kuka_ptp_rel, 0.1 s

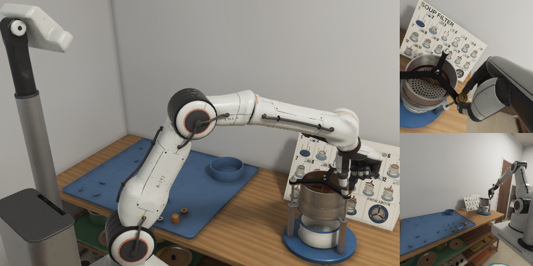R joints 30 23 86 16 47 -59, 696 -264 277, 0 0 -100, 100 1 0, 11, tips 20 43 177, 23 86 178, 9 64 99, -14 59 89, -31 58 80. Torso joints 519. Base. Camera -442 -795 1036, 63 65 -42, 71 -71 -4

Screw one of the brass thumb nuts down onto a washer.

GRIP(12.3)
SET_thumb({thumb_x -2.2, thumb_y -9.8, thumb_z 1.9})
SET_index({index_x -1.1, index_y 8.8, index_z 1.9})
